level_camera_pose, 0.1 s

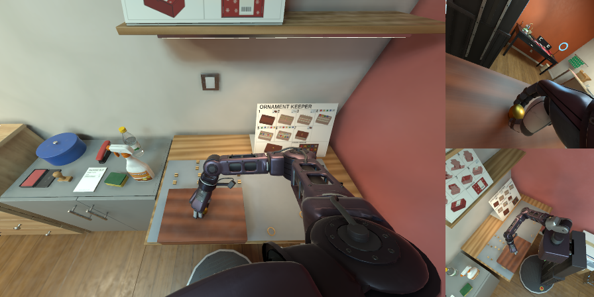R -73 596 186, -2 100 -2, -52 -2 -86, 23, tips 12 22 104, 20 57 106, 6 58 105, -9 36 47, -18 35 43. Base. Head -20 50. Camera 705, 0 77 64, 100 0 0
R482649296498600498448498414023t500500500i500500500m500500500r500500500l500500500 B500500500 E500500

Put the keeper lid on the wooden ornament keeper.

R482649296498600498448498414009t500500501i500499500m500499500l501499501
